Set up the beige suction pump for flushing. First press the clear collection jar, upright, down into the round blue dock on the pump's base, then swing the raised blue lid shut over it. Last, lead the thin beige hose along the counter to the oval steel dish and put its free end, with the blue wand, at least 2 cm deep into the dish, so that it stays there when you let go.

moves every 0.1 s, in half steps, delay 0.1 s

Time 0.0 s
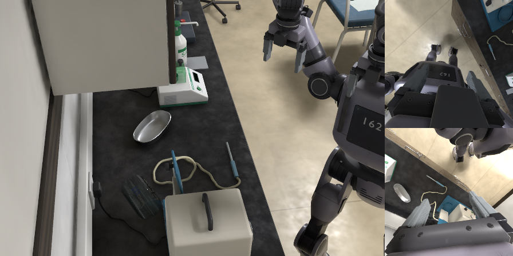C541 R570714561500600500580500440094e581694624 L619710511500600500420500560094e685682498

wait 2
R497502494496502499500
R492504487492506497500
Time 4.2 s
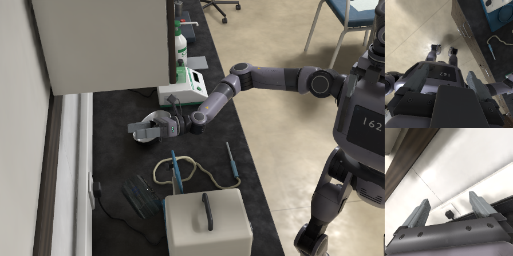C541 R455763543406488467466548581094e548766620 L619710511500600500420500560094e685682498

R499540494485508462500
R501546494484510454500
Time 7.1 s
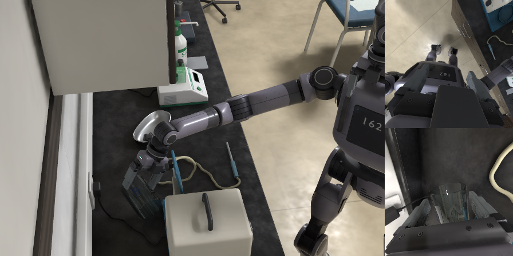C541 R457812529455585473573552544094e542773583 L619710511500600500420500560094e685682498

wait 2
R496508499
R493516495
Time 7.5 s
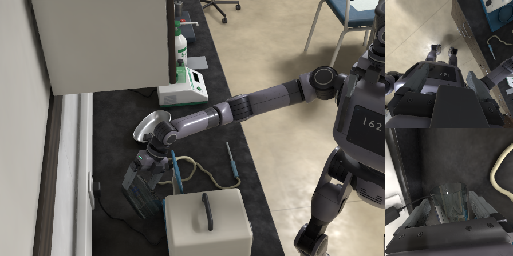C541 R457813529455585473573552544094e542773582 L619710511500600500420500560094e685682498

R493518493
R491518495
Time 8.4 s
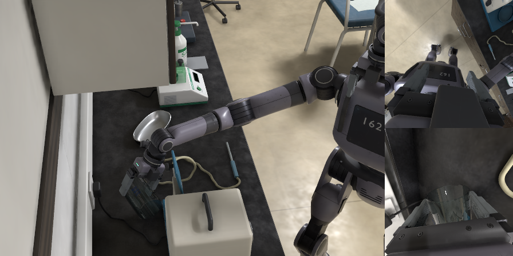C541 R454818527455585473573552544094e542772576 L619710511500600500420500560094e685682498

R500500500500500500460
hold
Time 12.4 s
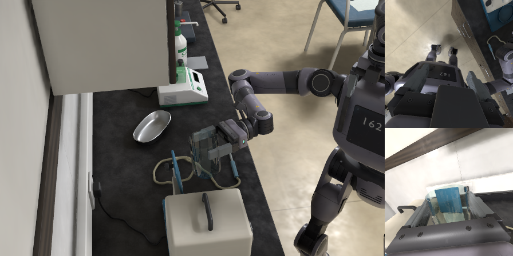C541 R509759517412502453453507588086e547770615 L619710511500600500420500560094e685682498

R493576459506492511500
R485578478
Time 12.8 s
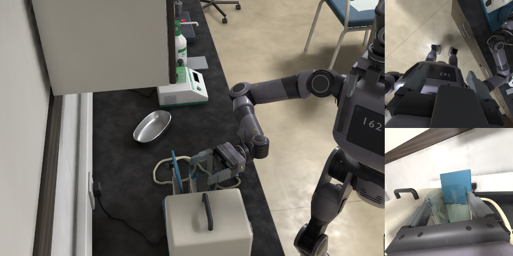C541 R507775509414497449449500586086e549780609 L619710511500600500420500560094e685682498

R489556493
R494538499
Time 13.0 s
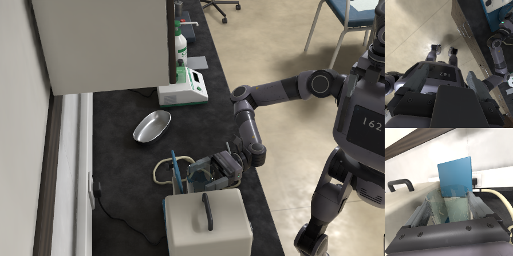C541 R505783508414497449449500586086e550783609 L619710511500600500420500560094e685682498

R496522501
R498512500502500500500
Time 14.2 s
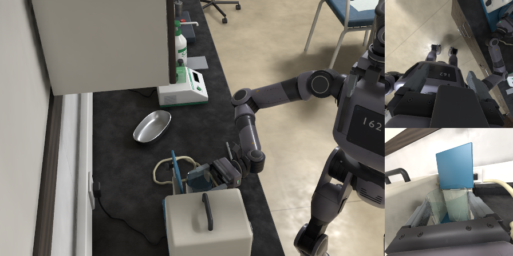C541 R505788507414497449449500586086e551786607 L619710511500600500420500560094e685682498

R500512500
R500512500
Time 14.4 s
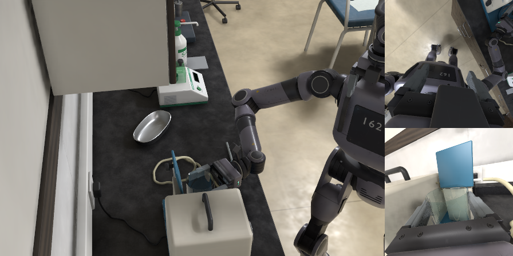C541 R505789508414497449449500586086e551787607 L619710511500600500420500560094e685682498

R500512500
R500512500
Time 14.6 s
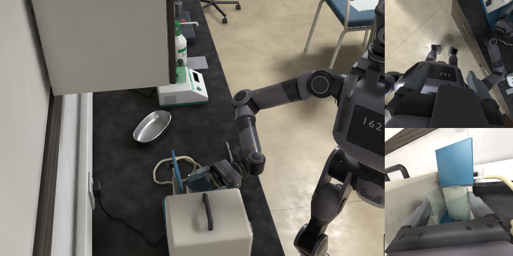C541 R505790508414497449449500586086e552787607 L619710511500600500420500560094e685682498

R500512500
R500512500
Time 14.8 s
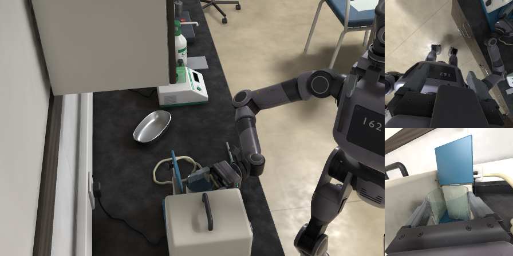C541 R505792507414497449449500586086e552788607 L619710511500600500420500560094e685682498

R500510500
R500510500
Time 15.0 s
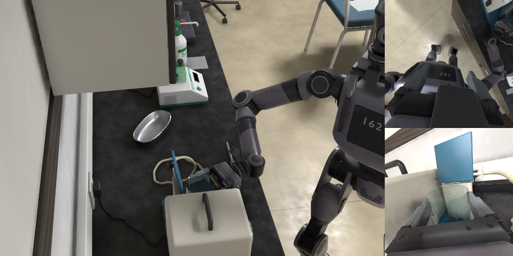C541 R505793507414497449449500586086e552788607 L619710511500600500420500560094e685682498

R500510500
R500514500
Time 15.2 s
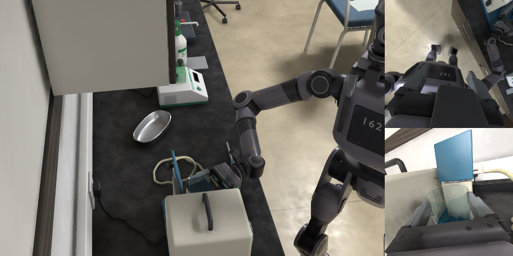C541 R505794508414497449449500586086e553789607 L619710511500600500420500560094e685682498

R500500500500500500500
R500500498502500500500
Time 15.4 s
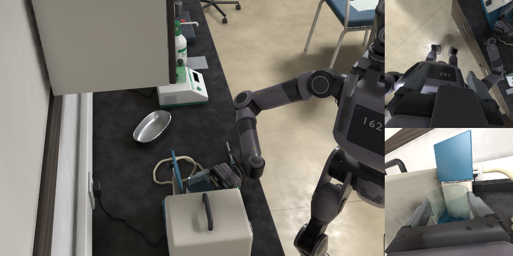C541 R505794508414496449449500586086e553789607 L619710511500600500420500560094e685682498

hold
hold
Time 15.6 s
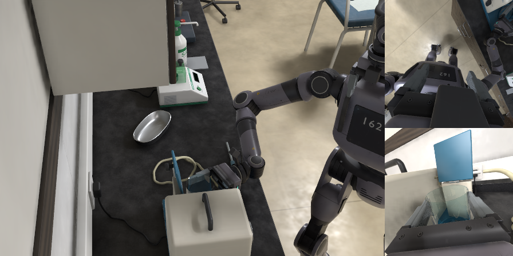C541 R505794507414497449449500586086e553789607 L619710511500600500420500560094e685682498

hold
hold
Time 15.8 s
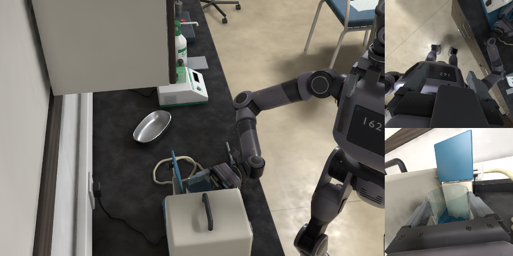C541 R505794507414497449449500586086e553789607 L619710511500600500420500560094e685682498

R500502500500500500510
hold
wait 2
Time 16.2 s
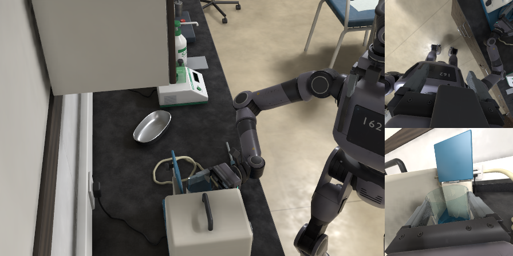C541 R505794507414497449449500586086e553789607 L619710511500600500420500560094e685682498

hold
R504486503
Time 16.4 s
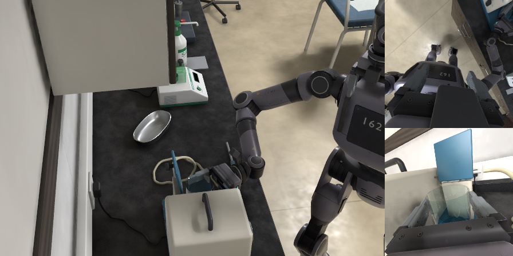C541 R505794507414497449449500586094e553789607 L619710511500600500420500560094e685682498

R509468507
R513452508
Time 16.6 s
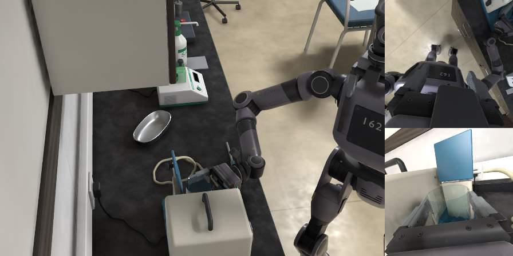C541 R506793508414497449449500586094e552789607 L619710511500600500420500560094e685682498

R515442508
R515442510
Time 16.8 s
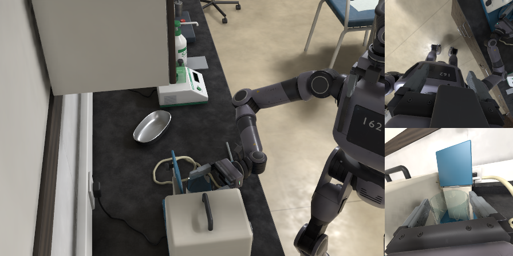C541 R507788509414497449449500586094e552787608 L619710511500600500420500560094e685682498

R513452508
R509468505
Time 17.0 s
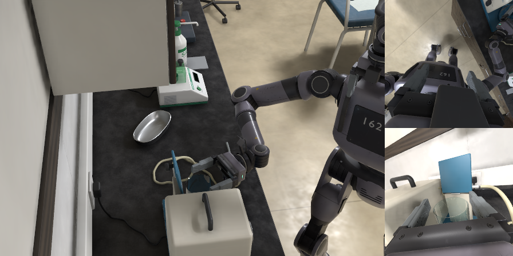C541 R509782510414497449449500586094e551784609 L619710511500600500420500560094e685682498

hold
hold
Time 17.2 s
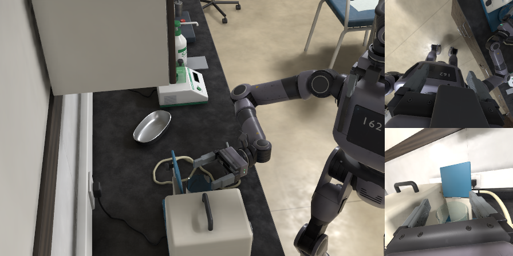C541 R510778510414497449449500586094e550783610 L619710511500600500420500560094e685682498

hold
R494492499504504487460
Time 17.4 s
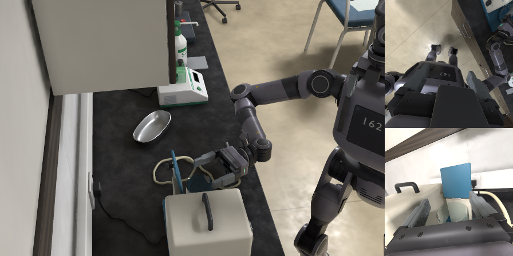C541 R510778510414497449449500586094e550783610 L619710511500600500420500560094e685682498

R488482498509508475460
R484472498512512466460
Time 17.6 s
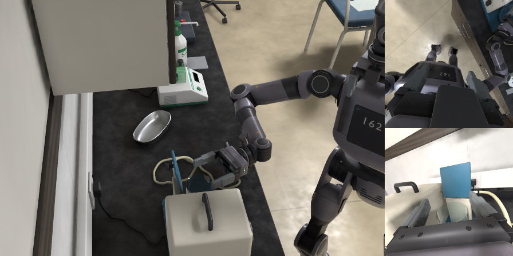C541 R509777510413501450450501587094e549782609 L619710511500600500420500560094e685682498

R482470498515514460500
R481468496516516455461
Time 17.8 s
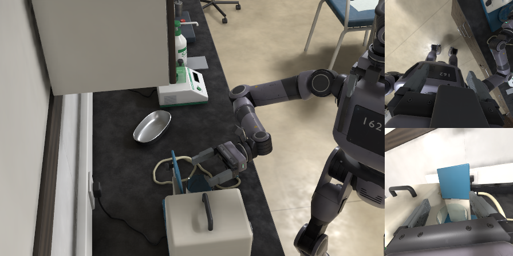C541 R508774510412513454454503589089e548781605 L619710511500600500420500560094e685682498

R483466496516516454500
R485466496516514454500
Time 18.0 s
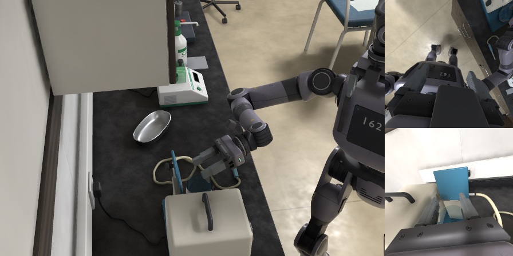C541 R506771510413530461460505592050e545779598 L619710511500600500420500560094e685682498

R486466498516514454500
R486464498516516454500
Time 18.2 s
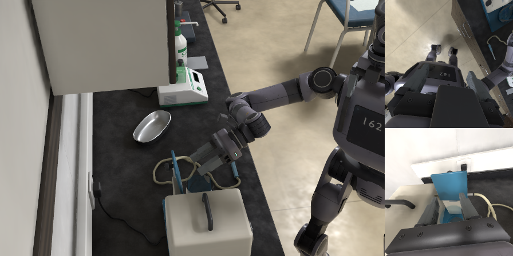C541 R504767509418547468466505594050e543777590 L619710511500600500420500560094e685682498

R488464498516516454500
R490464497516514455500
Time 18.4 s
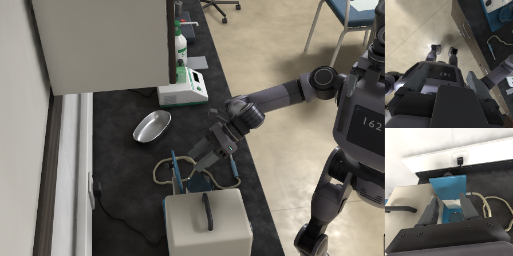C541 R502763509426563475472505596050e542772580 L619710511500600500420500560094e685682498

R487464496517514457500e493408448
R465466493514512466500e494394469
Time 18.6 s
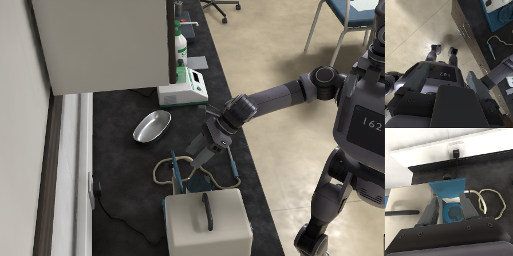C541 R501759509437576483478503598050e542766571 L619710511500600500420500560094e685682498

R434468492509510475500e505408463 Le502500498
R416484487504506485500
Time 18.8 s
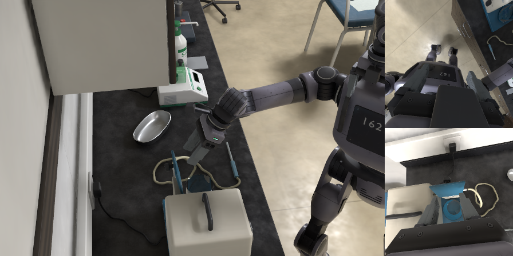C541 R496754508450586492484500599050e542749565 L619710511500600500420500560094e685682498

R409500484
R430528489
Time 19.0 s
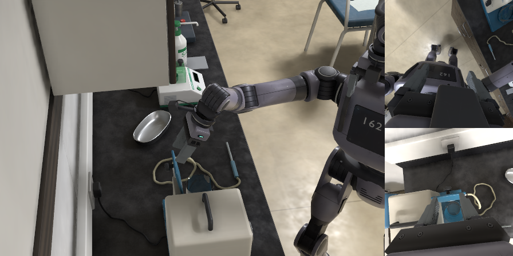C541 R490753507454589493485500599050e543746562 L619710511500600500420500560094e685682497

R463554495
R500556502
